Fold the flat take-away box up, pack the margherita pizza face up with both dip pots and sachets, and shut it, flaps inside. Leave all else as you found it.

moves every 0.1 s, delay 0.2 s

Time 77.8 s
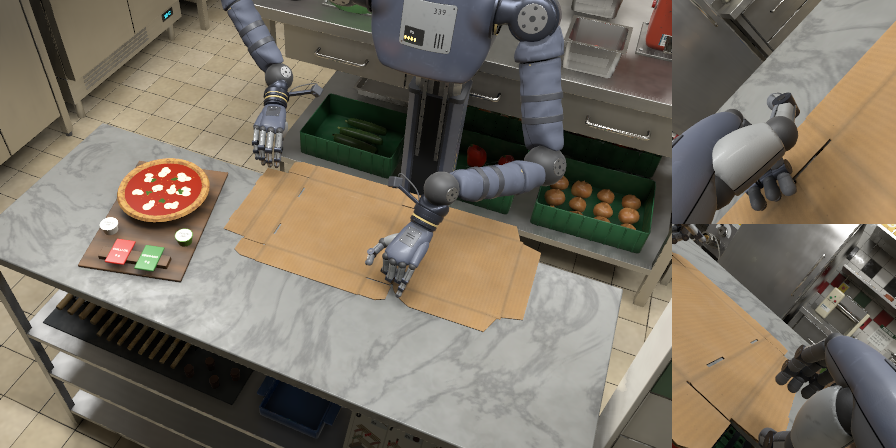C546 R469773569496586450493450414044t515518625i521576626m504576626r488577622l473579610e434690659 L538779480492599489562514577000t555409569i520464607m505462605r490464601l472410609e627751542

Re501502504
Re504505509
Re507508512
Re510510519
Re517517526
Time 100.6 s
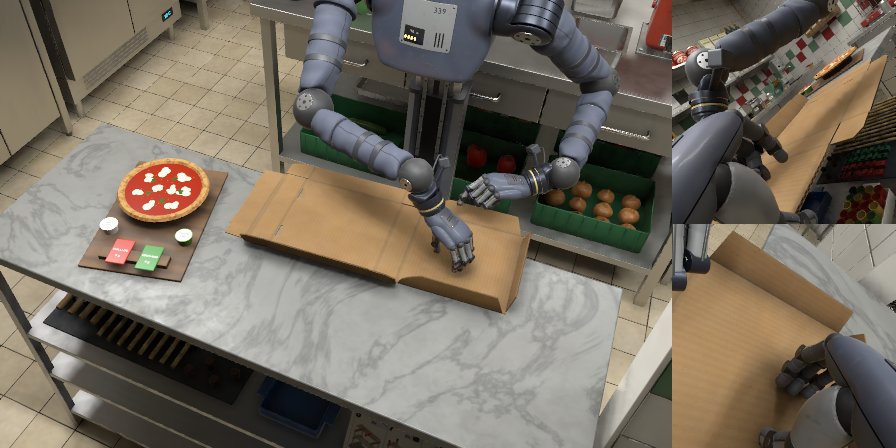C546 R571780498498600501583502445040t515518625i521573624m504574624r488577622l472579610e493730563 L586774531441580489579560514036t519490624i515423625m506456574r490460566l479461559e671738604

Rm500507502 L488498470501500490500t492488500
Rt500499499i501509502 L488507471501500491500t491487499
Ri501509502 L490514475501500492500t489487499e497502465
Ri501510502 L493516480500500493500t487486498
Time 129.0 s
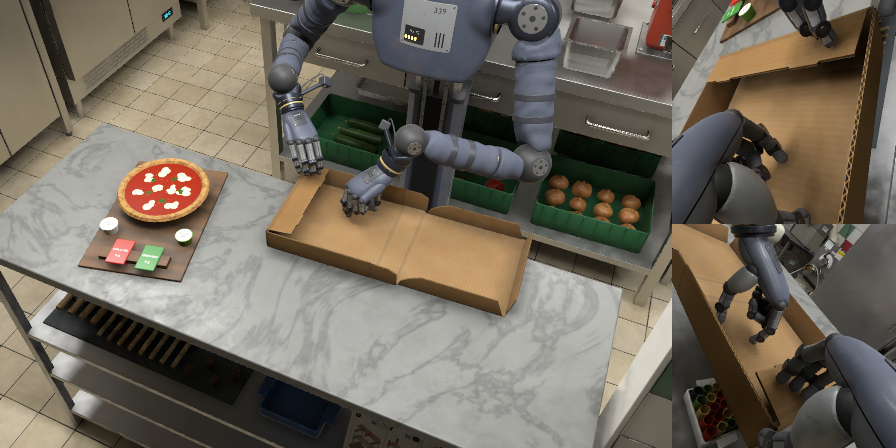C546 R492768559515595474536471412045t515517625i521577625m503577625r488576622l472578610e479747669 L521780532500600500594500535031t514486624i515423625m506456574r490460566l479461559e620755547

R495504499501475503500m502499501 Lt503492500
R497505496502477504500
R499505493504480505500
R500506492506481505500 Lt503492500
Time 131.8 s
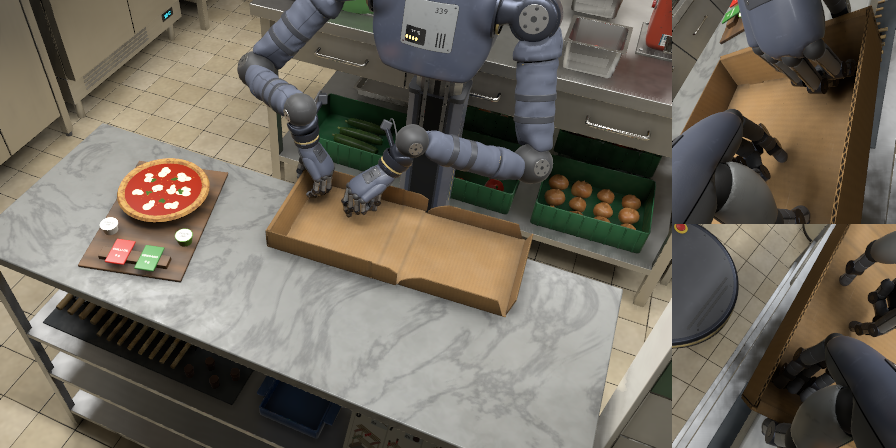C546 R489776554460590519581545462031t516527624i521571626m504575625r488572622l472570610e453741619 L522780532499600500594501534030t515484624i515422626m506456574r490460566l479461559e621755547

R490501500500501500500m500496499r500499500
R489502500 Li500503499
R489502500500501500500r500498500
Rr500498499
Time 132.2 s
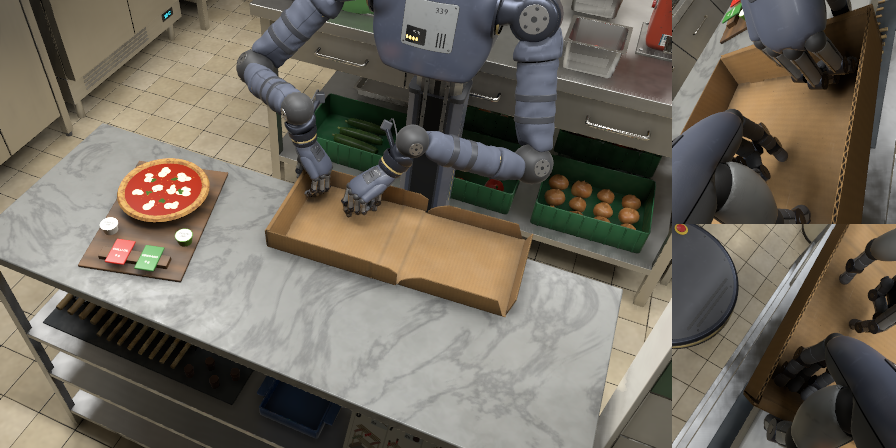C546 R488776555461590518581543462030t516531623i521573626m504578626r488574622l472569610e452740620 L522780532499600500594501534030t515484624i516421626m506456574r490460566l479461559e621755547

Li500504500
Rr500498499 Li500505500
Rm500494499r500499500
Rt500499501i499499499m500501499r500501500 Lt503489500
R491502499t501513499i499501500m500501500 Li500505500
Rt504524491
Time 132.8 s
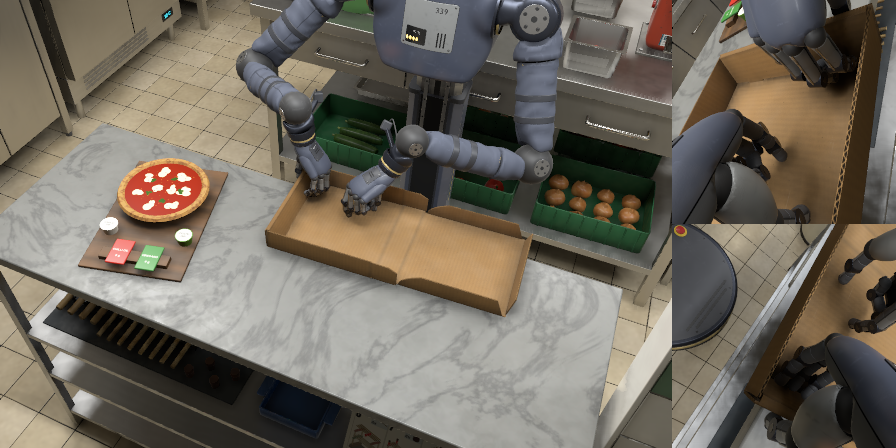C546 R488776555461591518582543462030t516531623i522574626m504578626r488575621l472569610e452740621 L522780532500600500594500534030t515484624i515421625m506456574r490460566l479461559e620755547

R493503498t505527487i500501500m499500500r499500500 Li500506501
Rt505527486i500492500m499492501r499493501 Li500505500
Rt504526485i501489499
Rt504526485 Li501504500
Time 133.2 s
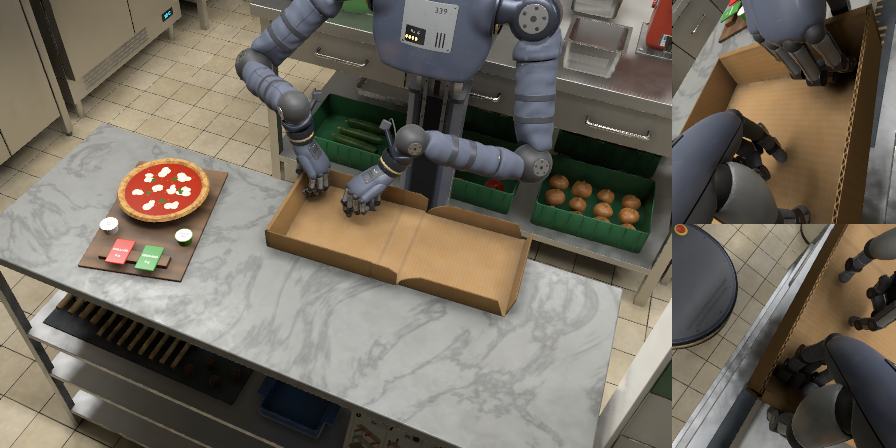C546 R487776555461590518582543461027t516539622i521579626m504583625r488579621l472569610e452740621 L522780532500600500594500534030t515484625i515422625m506456574r490460566l479461559e620755547

hold
Ri500491499
Lt504488499
Rr499492500
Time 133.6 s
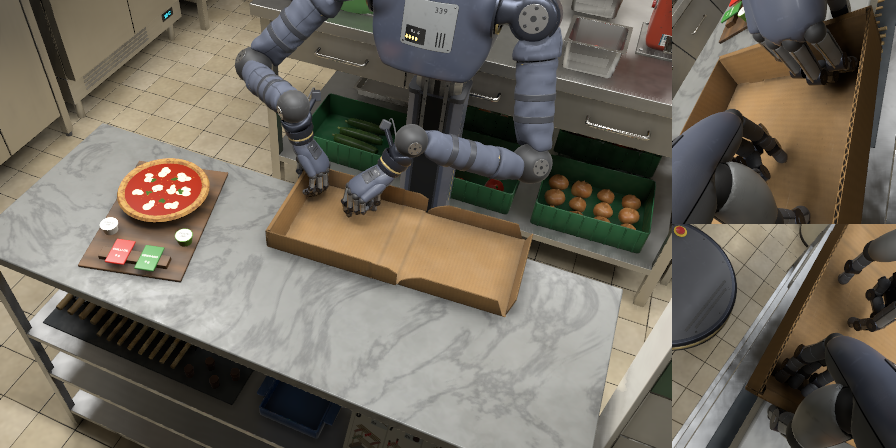C546 R487776555462591517582542462025t516540622i522578626m504582627r487579623l472569610e451740622 L522780532500600500594500534030t515484625i515423626m506456574r490460566l479461559e620755547

hold
hold
Rt499505500i499491499m500491498r500491498 Lt504488499
Rt500513497i499492500m500490499r500490499 Li501505499
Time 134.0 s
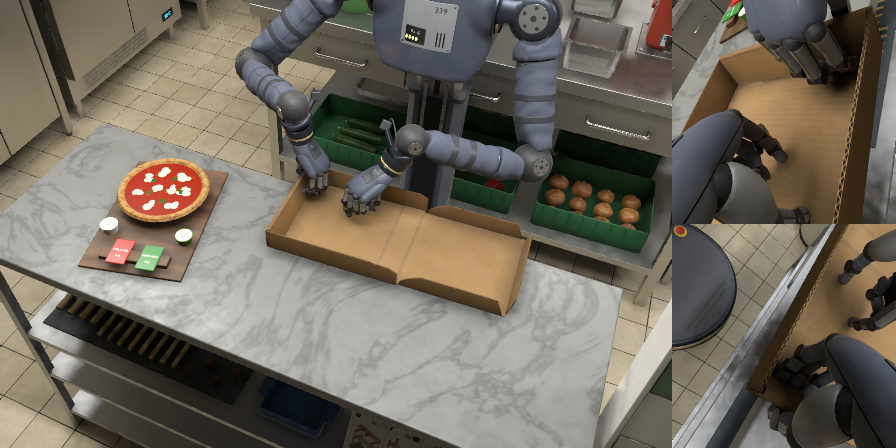C546 R487776555462591517583541462025t516540622i522578626m504581627r487578623l472569610e451740622 L522780532500600500594500534030t515484625i515423626m506456574r490460566l479461559e620755547

Lt504487498
Rt501515496i500495500m500493500
Ri500494500
Rt501514496m500492499 Li501504500
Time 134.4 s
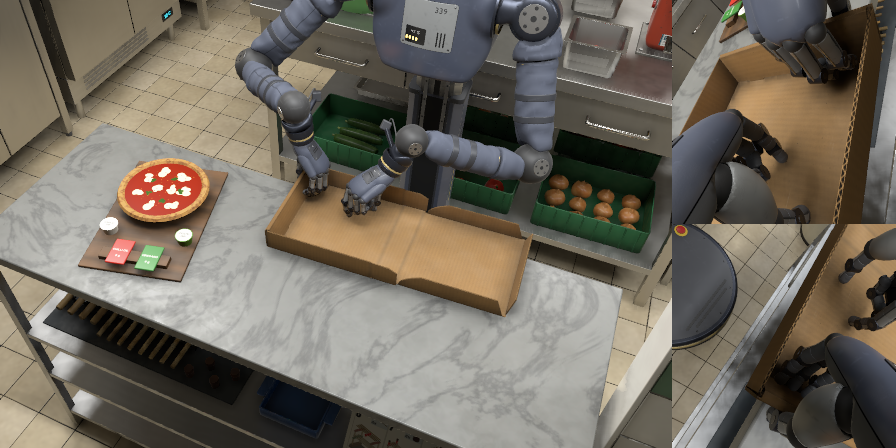C546 R487776555462591518582542462024t516538624i522576627m504579627r487576623l472569610e451740622 L522780532500600500594500534029t515484624i515423625m506456574r490460566l479461559e620755547

R494504498t501513497i499493500
Lt504487499
hold
hold
hold
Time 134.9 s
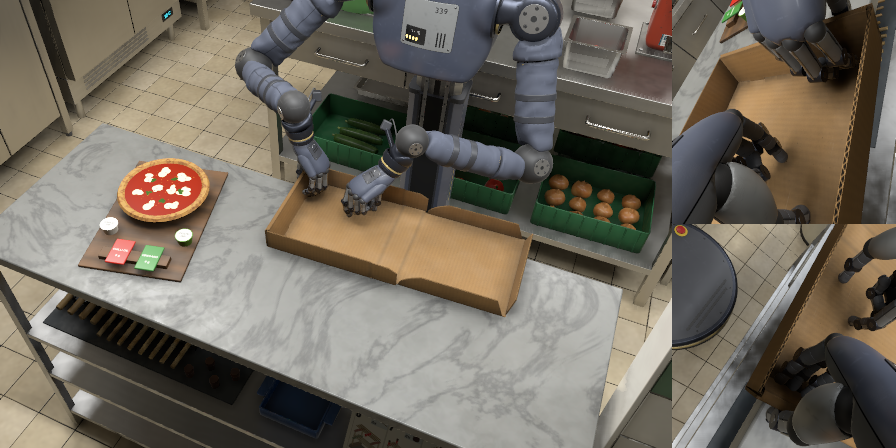C546 R487776555462591518582542462025t516538625i522576627m504579627r487576623l472569610e451740622 L522780532499600500594500534029t515484624i515423625m506456574r490460566l479461559e621755547

hold
R492503499500501501500 Lt503487500
R490502499500501500500 Li500504501
R490502499
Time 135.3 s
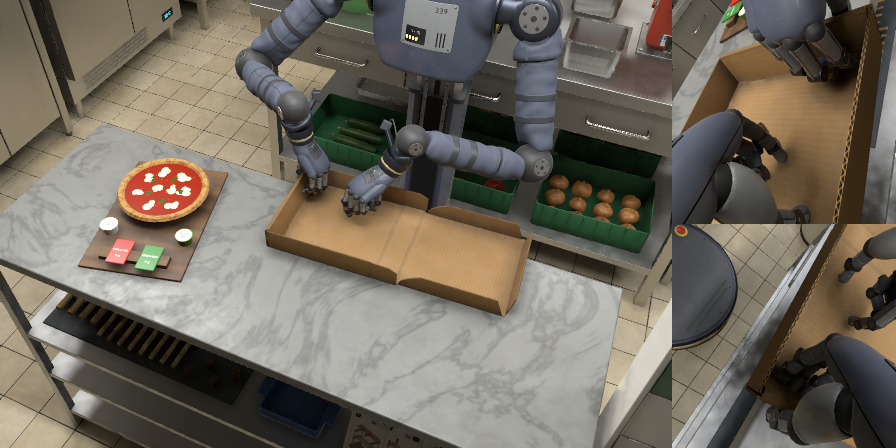C546 R487776555462591518582542462024t516538625i521576628m504579627r487576623l472569610e451740621 L522780532499600500594500534029t515484624i515423625m506456574r490460566l479461559e621755547

hold
hold
R492503499
Rt502515493i500500499m500495498r501494498
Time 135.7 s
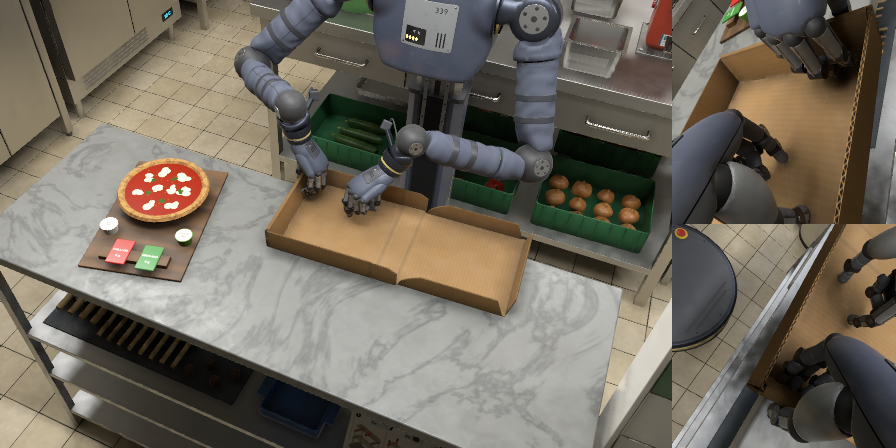C546 R486775555463591517583541462021t516542624i521577628m504579628r487577623l472569610e451739623 L522780532499600500594501534029t515484625i515423626m506456574r490460566l479461559e621755547

Rt504523488i500487498m500489498r500490499 Li500503499
Rr500489499
Rt503520490r500488499 Lt503488498
Ri499488499
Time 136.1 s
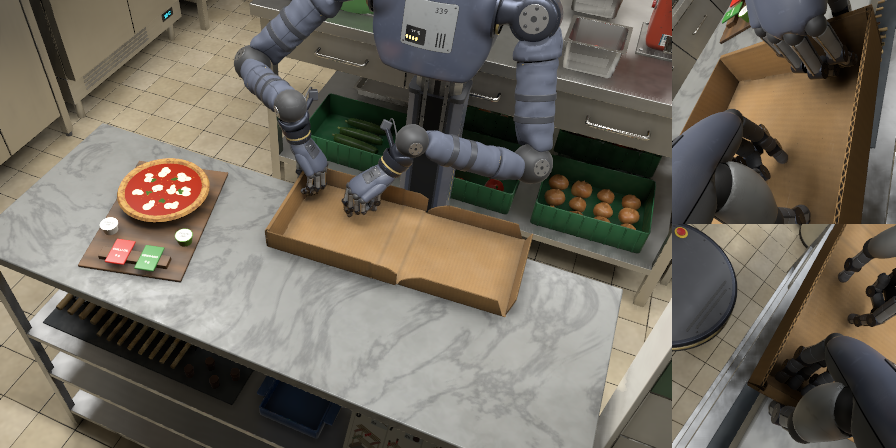C546 R486775556463591517583541462019t517544623i522577627m504580627r487577623l472569610e451739623 L522780532500600500594500534029t515484625i515423626m506456574r490460566l479461559e621755547

Ri499490499 Li501503500
Rm500493499
Lt503487499i501502500
hold
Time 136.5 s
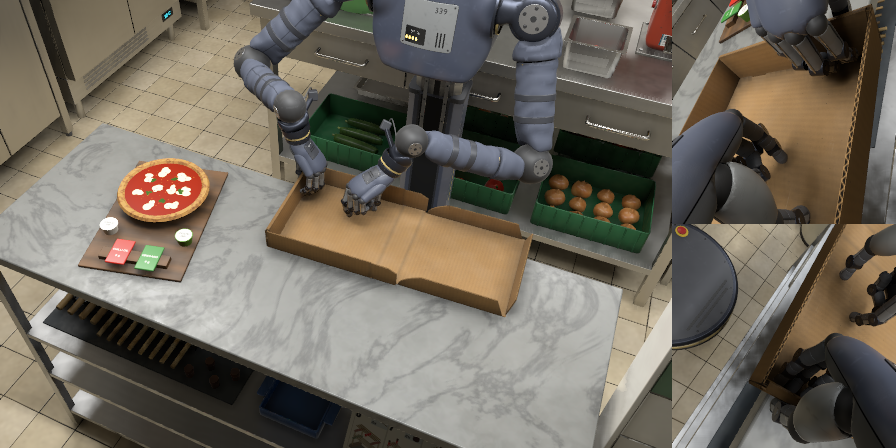C546 R485776556462591518582542462014t517546622i522574627m504576627r487574623l472569610e451739623 L522780532500600500594500534029t515484624i515424625m506456574r490460566l479461559e620755547

hold
R502502495500501500500 L501511499t503487499
R506503494499501499500 L499500498500500500500
R506503494 L488482494500505500500i501503501
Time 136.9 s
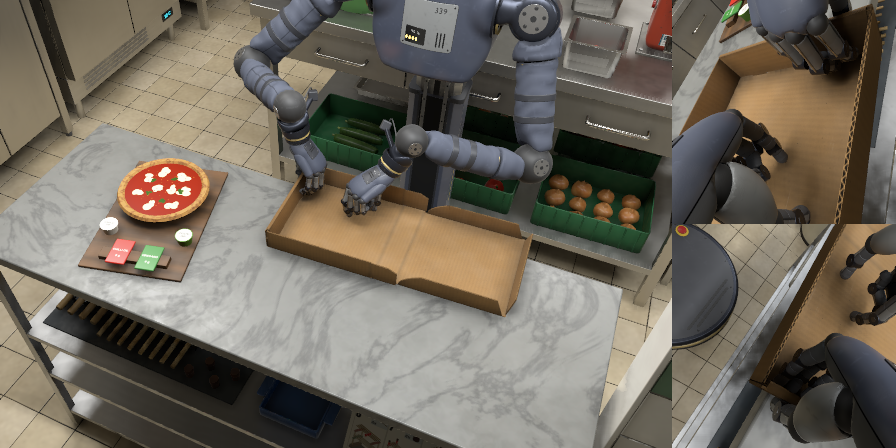C546 R485776556462591518582542462013t517547621i522573627m504575628r487574623l472569610e451739623 L522780532500600500594500534029t515483624i515423625m506456574r490460566l479461559e621755547

Rm500495499r500493499 L475465488499511501500t499505501i500500501
R501502498500501500500i500492499m500494499 L461467482499517501500t498510501i500498500
Rm500493498r500493499e504503501 L449480481500522500500t497511501i499498500
Ri500491498m500493498 L441490485500522501500
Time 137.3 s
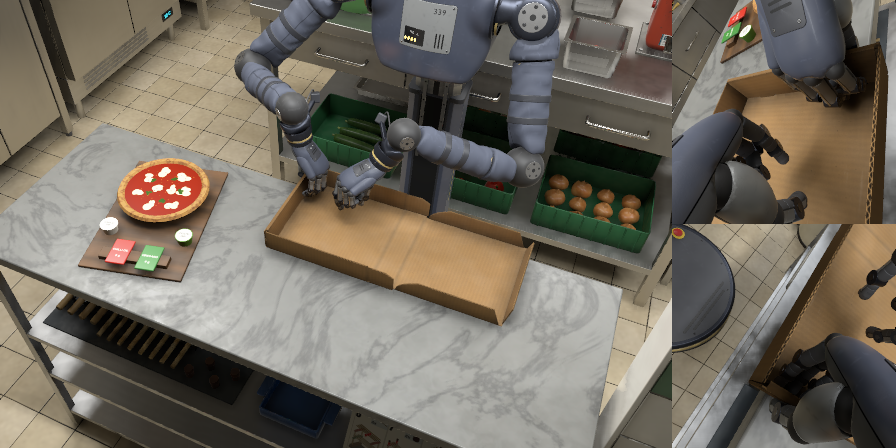C546 R487776554463591517583541461011t517546622i521571627m504573627r487571623l472569610e452740622 L514770529500600500597500523019t517475624i516425626m506456574r490460566l479461559e614752541

Rm500492498r501492498 L439495491500521502500
R500501500 L439500498500519503500e447471492
L443503502500517503500e452466491
L465503501500510502500e472476493
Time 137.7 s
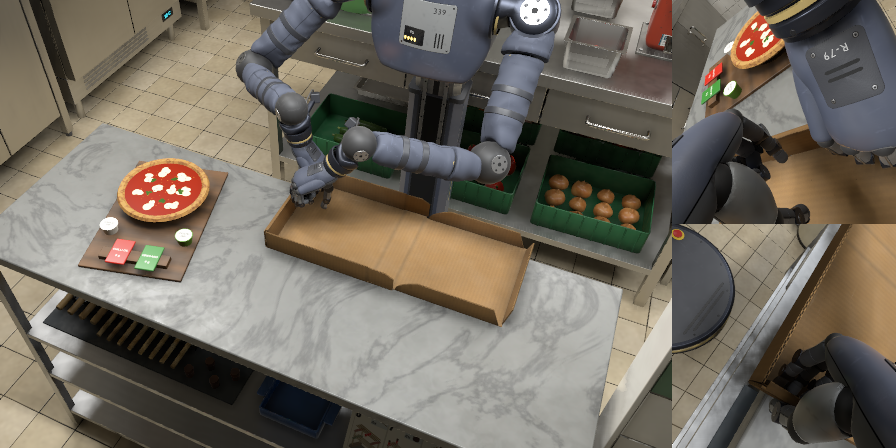C546 R487776554464591518583540461010t517546622i522570627m504571627r487570623l472569610e452741622 L489766524499600500599501490029t515483624i515423626m506456574r490460566l479461559e591741531

Rr500496499 Li500495500e492492498
Rt500516492i500489498m500494498r500497499 L500502500
Rm500493498r500495499 Li500495500
Rr501495498 Lt499507500i504508500m499504500r500503502
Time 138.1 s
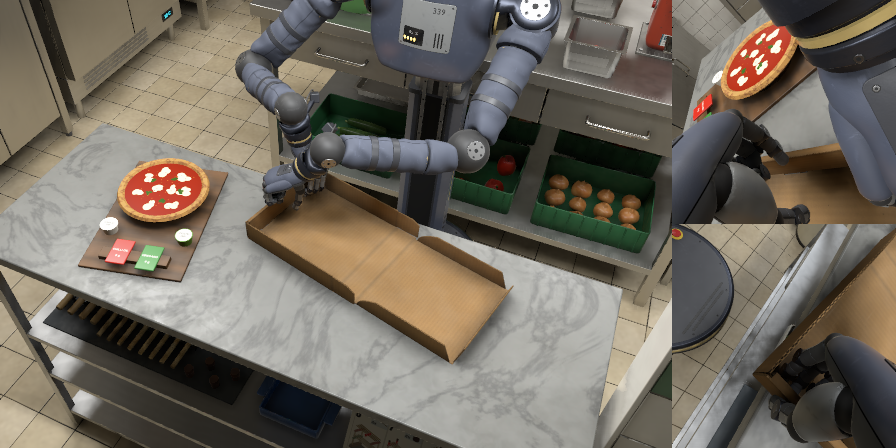C546 R487776554464592518583540460008t519547621i522572627m504569627r487563622l472569610e452741622 L476766524497600501597503478028t515483624i515426625m506456574r490460566l479461559e578730529

Rt499516492r501494498 Lt498513500i504506501m499502503r499500506
Rm500493498
Lm500501504r500499506
Lm500501503r500501504
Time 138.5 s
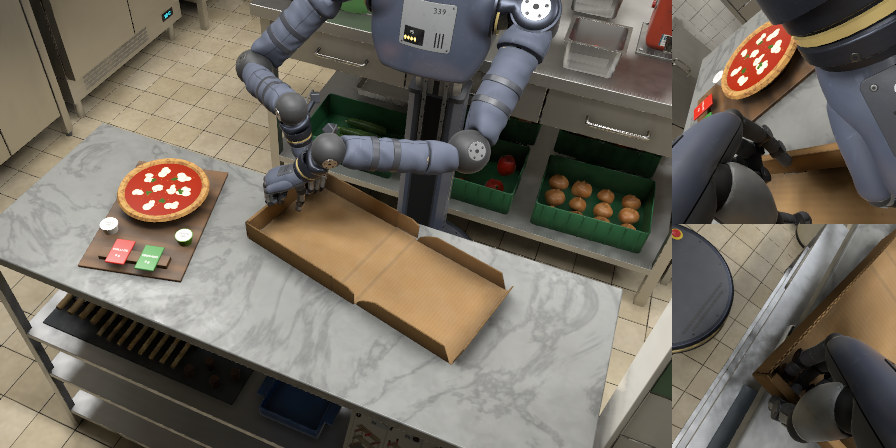C546 R487776554464592517583540460007t519547621i522571627m503568626r488561621l472569610e452741622 L476767524497600501597503478032t514492625i519430626m506459576r490462569l479461560e578731529

Lm500502503r500501503
Lt500501500m500501503r500501503
Lm500501503r500501503
Lm500501504r500501503
Lr500501503
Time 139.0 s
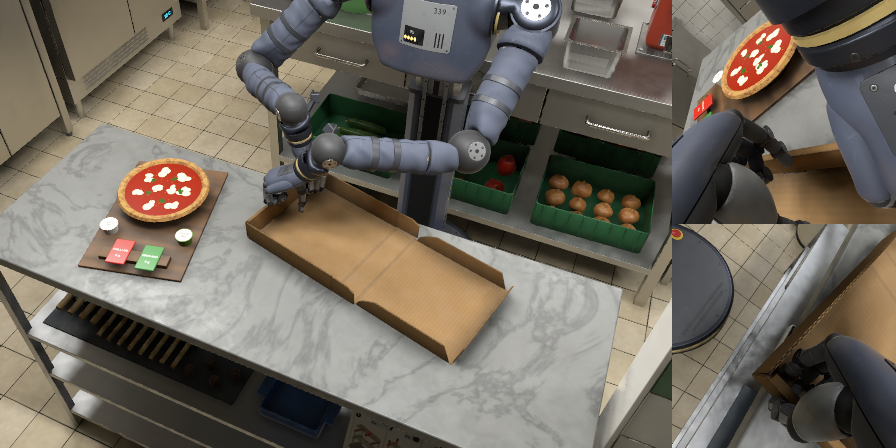C546 R487776554464592517583540460007t519547622i522571627m503567626r488561621l472569610e452741622 L476767524497600501597503478036t513497624i519431626m506461581r490462576l479461560e578731529

Lm500501503r500501503
Lm500501503r500501503
Lm500501503r500501503
Lm500501503r500501503
Lm500501503r500501503
L500499500m500501504r500501503
L500498501m500501504r500501503
Lm500500504r500501503
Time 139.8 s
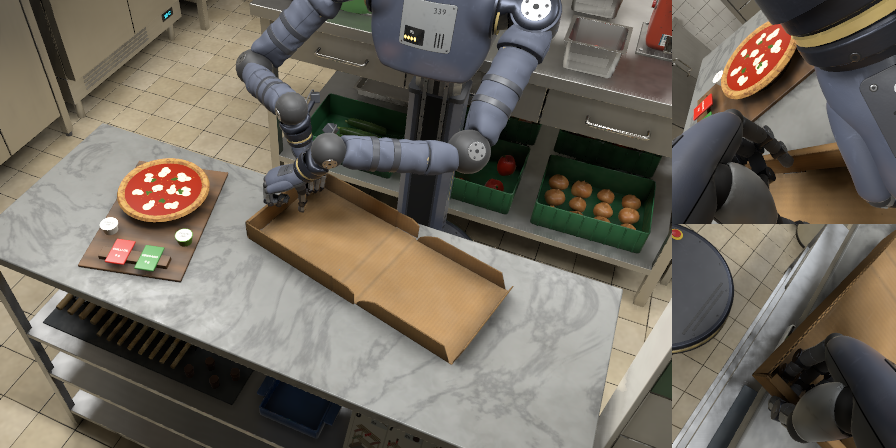C546 R487776554464592517583540460007t519547622i522571627m503567626r488561621l472569610e452741622 L476767524497600501597503478035t513497624i519431626m505463588r490465583l479461560e578731529

L500500501m500500504r500500504
Lm500500504r500500504
Lm500500504r500500504
L499499500500501500500m500500504r500500504
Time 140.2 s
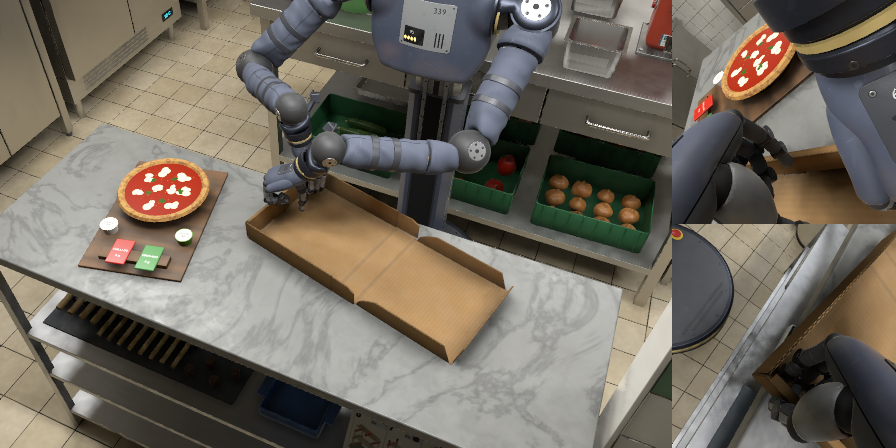C546 R487776554464592517583540460007t519547622i522571627m503567626r488561621l472569610e452741622 L476766525497600501597503478035t513497624i519431626m505463594r490466588l479461560e578731529

L494496503500507500500m500500504r500500504e493490496
L489494505500514500500m500500504r500500504e486480493
L485497506500518500500m500500504r500500504e480475495
L485502506500517500500m500499504r500500504e478475498
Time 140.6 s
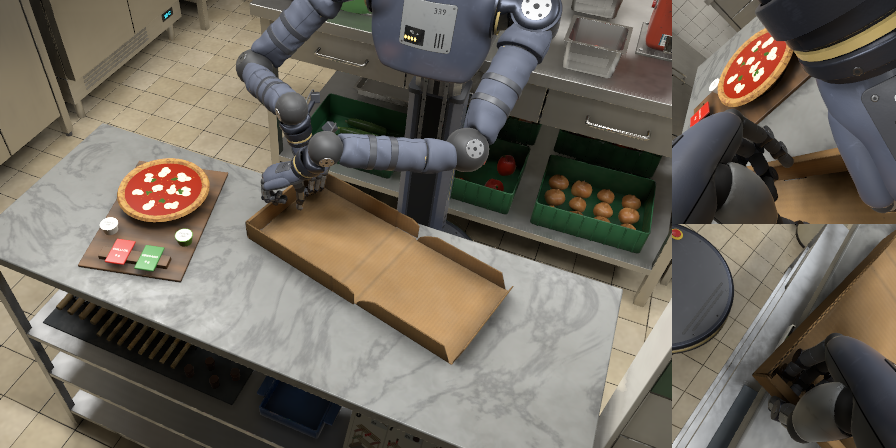C546 R487776554464592517583540460007t519547622i522571627m503567626r488561621l472569610e452741622 L474765526497600501596503471035t513497624i519431626m505463600r490466593l479461560e576729528

L491502504500511500500m500499504r500499504e486485501
Lr500499504e496496501
Lr500499504
hold
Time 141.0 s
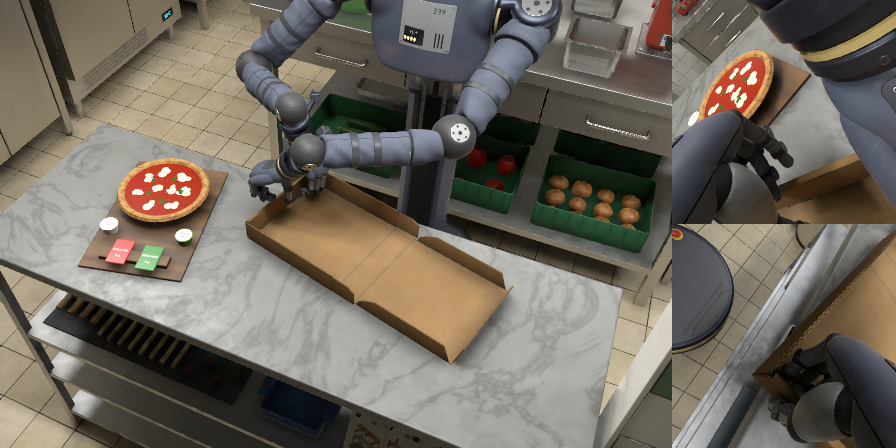C546 R487776554464592517583540460007t519547622i522571627m503567626r488561621l472569610e453741622 L470766528497600501587503452035t513497624i519431626m505463605r490465598l479461560e568720527

Li502506499
Li502512497
Li502512497
Li500512496
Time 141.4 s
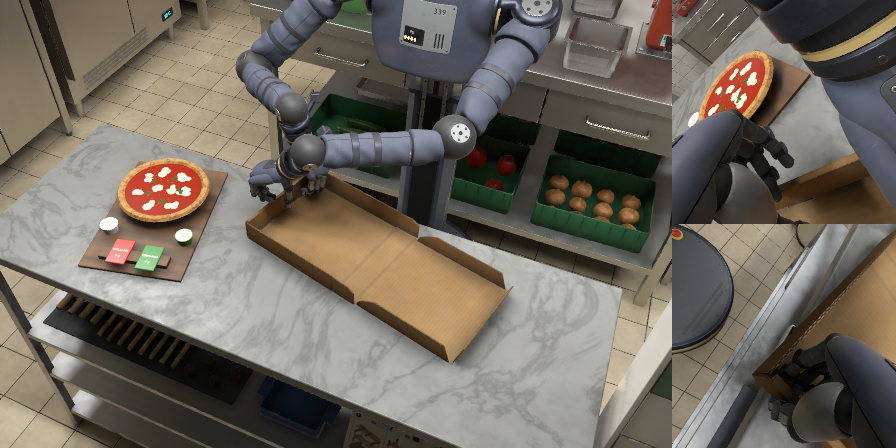C546 R487776554464592517583540460007t519547622i522571627m503567626r488561621l472569610e452741622 L470765528497600501588503452034t513497624i520434626m505462605r490464602l479461560e568720527

Li499511495
Li499511495
Li499511494
Li499510494
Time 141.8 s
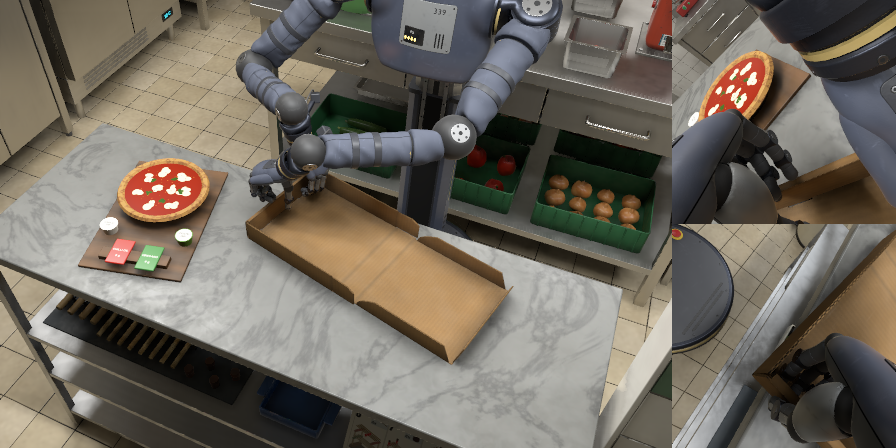C546 R487776554464592517583540460007t519547622i522571627m503567626r488561621l472569610e452741622 L470765528497600501588503452026t513497624i521450620m505462605r490464602l479461560e568720527

hold
Li500505496
Li500503497
Li500502497
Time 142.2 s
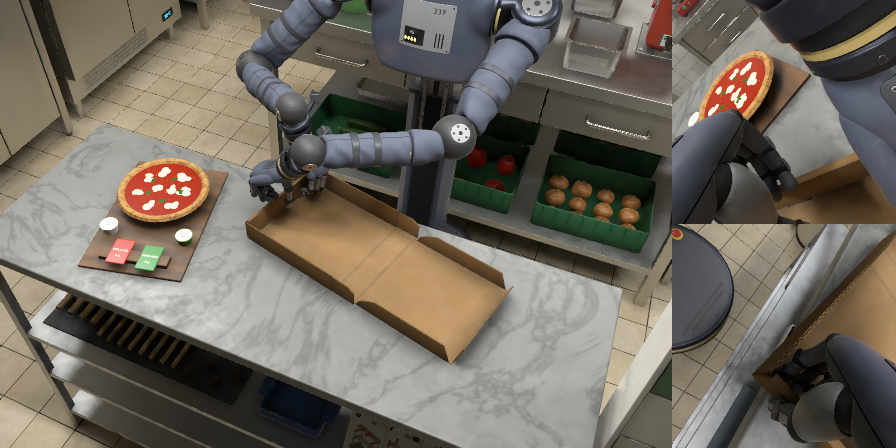C546 R487776554464592517583540460007t519547622i522571627m503567626r488561621l472569610e452741622 L470765528497600501588503452020t513497625i520461614m505462605r490464602l479461560e568720527

Li500501497
L500501500i500501497
L500508500t500501500i500501497e501499499
L500516500i500501498e501498498
L501517499e501498498
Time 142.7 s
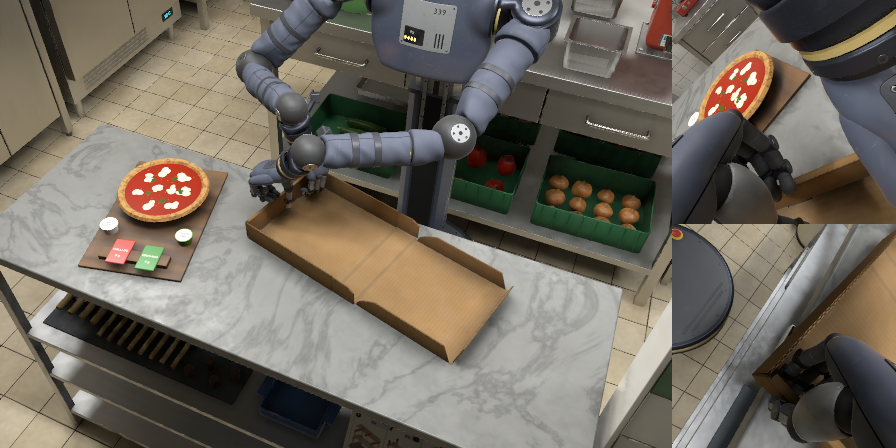C546 R487776554464592517583540460007t519547622i522571627m503567626r488561621l472569610e452741622 L470766528497600501588503452019t513497625i520464609m505462605r490464602l479461560e568720527

R500502500 L502515498e501498498
R500505500 L503514497e502497497
R500509500 L506518495e503499497
L506518495m499497505e503502499
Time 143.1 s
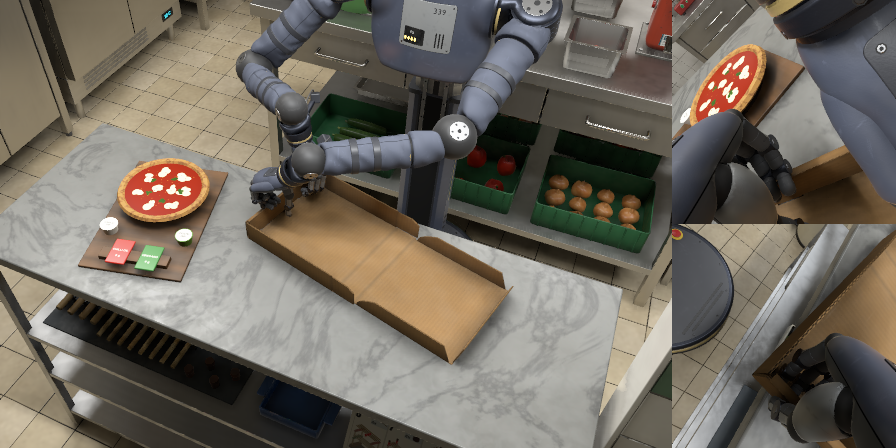C546 R487776554464592517583540460007t519547622i522571627m503567626r488561621l472569610e453741622 L470771528496600501587504452019t513498625i520464607m506464604r490464602l479461560e568719526

Li500499502
Lt500499500i499498503m500496506
hold
R498506500t499513494i500494499m500497499 Li500497504m501495506
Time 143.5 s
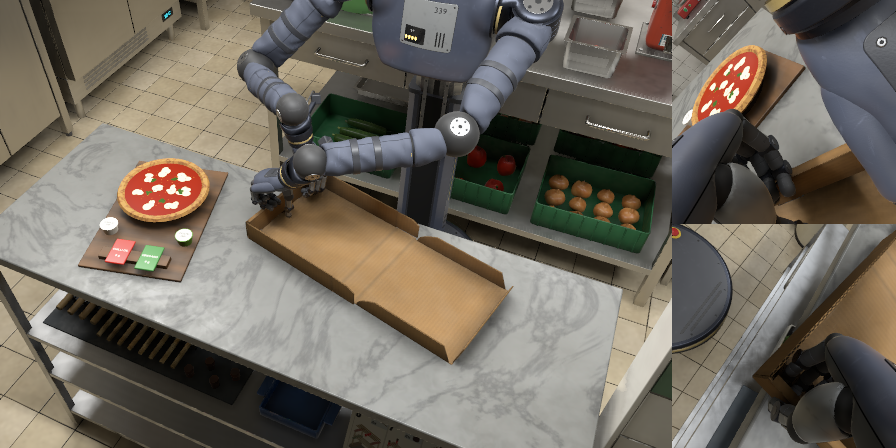C546 R487777554464592517583540460007t518546622i522569626m503565626r488559620l472569610e453741622 L469772528495600501587505452018t513498624i520466606m505464602r490464602l479461560e569717525

Rt500505498i500498500m500499500r500499500 Li501496504
Rt500499500i500501500m500501500r500501500l500501500 Li502495504
Rt500498500i500503500m500503500r500503500l500503500 Li502494503
Rt500497500i500504500m500504500r500504500l500504500 Lm499497505
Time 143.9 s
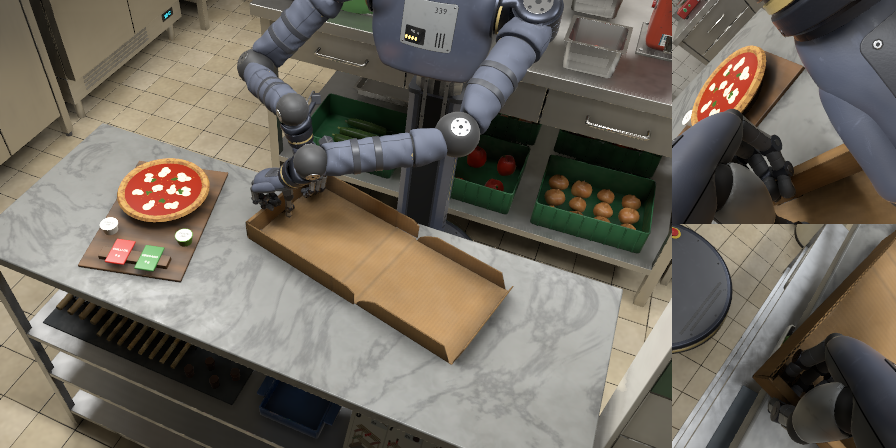C546 R487777554464592517583540460007t518545622i521569626m503565626r488559620l472569610e453741622 L470772528495600501587505451018t513497624i518466608m507463603r490464602l479461560e569717525

Rt500497500i500506500m500505500r500505500l500505500 Li501494502m499498504
Rt498480502i500513500m500511500r500510501l500510500 Lm499500503
Rt498478502i500516500m501509500r500511501 Li501496503m499501503
Rt498481501i501517499m501506499r500511501l500505500 Li501497504m499501502
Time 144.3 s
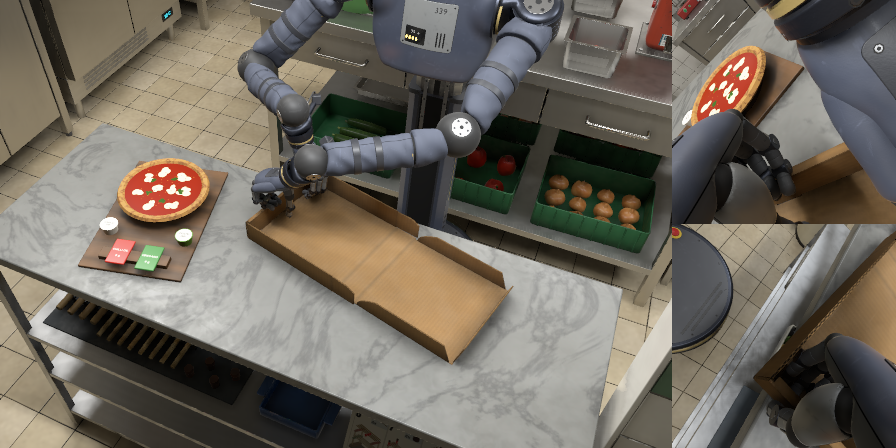C546 R487778554464592517582540460013t518541622i521569626m503569626r488563620l472573610e453741622 L470772528495600501587505451019t513497625i520464607m507462603r490464602l479461560e569717525

Rt498490500i501518499m501504500l500499499 Li500500502
Ri501518500 Li499501501m499500503
Ri500517500m501503501 Li499502501m499498504
Rt500499500i500518501 Li499501501m499496506
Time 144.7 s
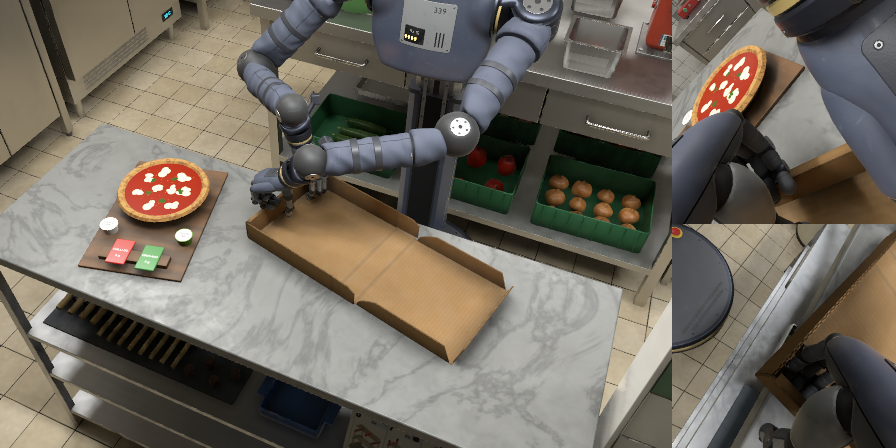C546 R487778555464592517582540460040t516520624i521575624m504575624r488576622l472581610e453741622 L469772528495600501587505451017t513497624i521465606m506465602r490464602l479461560e569717525

Rt500499500i500518501m501503501 Li499500503m500494507
Ri500519501 Li499497503m500492508
Ri500519501 Li500495504m500492508
R501504498500502500500i500520500m500503501 Li501494502m500491508
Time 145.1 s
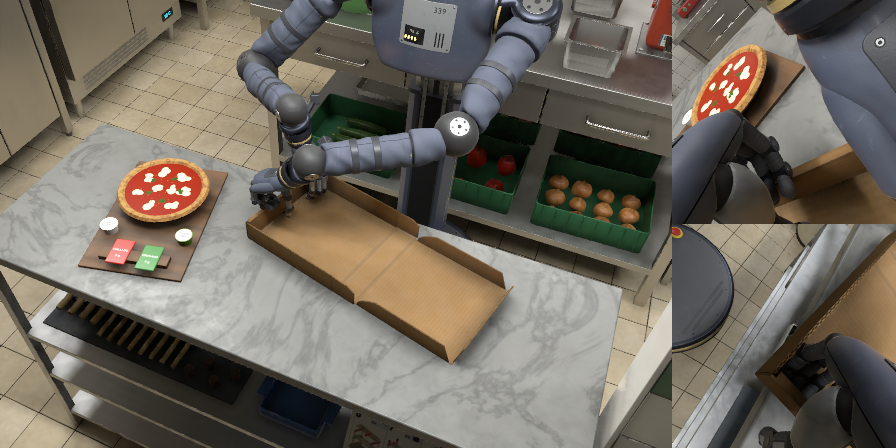C546 R487777555464592517582540460043t515518624i521576624m504576625r488576622l472579609e453741622 L469772528495600501587505452016t513497624i519467607m505465602r490464602l479461560e569717525

R502497496498508497500i500521500m500502501 L505516498m502493507
R503490494497515495500m500500501 L504514498i502495501m502495506e501501500
R503485493496519494500m499498499 L502512497i501496501m500497505e499497499
R501482495495519493500i500490501 L501509498m500499503e499496499
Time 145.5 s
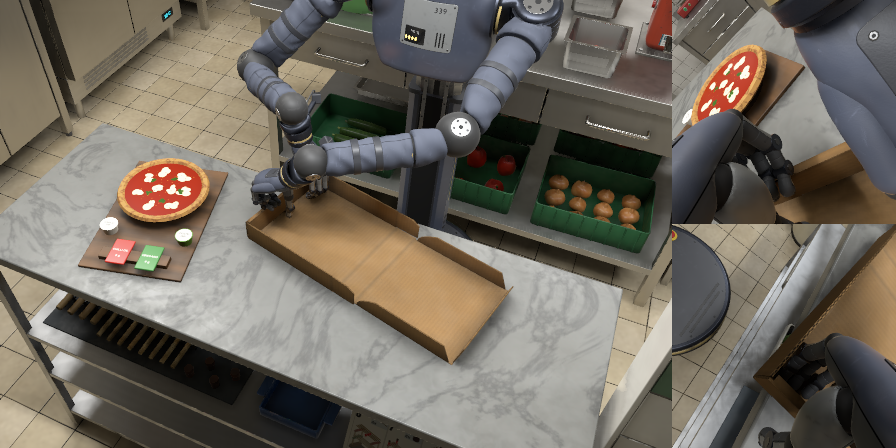C546 R488776554466592518581538456049t515518624i521585625m505579626r488576622l472579609e453741623 L470772528495600501587505452019t513497625i519464607m506462603r490464602l479461560e569717525

R496483498492511490500i500481501 L502498497i500500501m500501502e501489494
R490486501489502487500i500481501m500499500 L505487497i500503501m499502502e505484489
R487488502488498485500i500489500 L512482494m499503501e514488486
R487488503488497486500 L524483491501500501500i500502499m500501500e527495482
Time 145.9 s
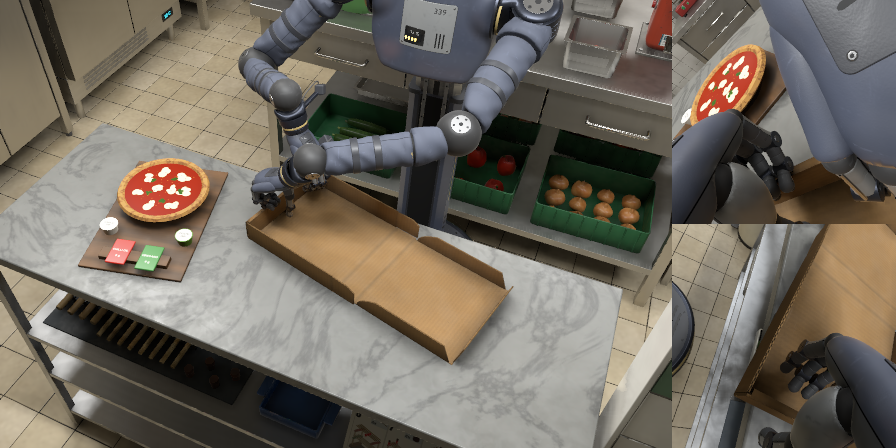C546 R489769553482597516572524434050t515517624i521587626m504577625r488576622l472579609e453742628 L471771527497600501587503452021t513497624i520461608m506461605r490464602l479461560e569713522

R483493500492498492500 L543486490505501509500i500501499m500499500e555509476
R479500496 L554488491509502515500e574520479
R487502495 L539494493507501511500
R495501498 L514499497t500501500
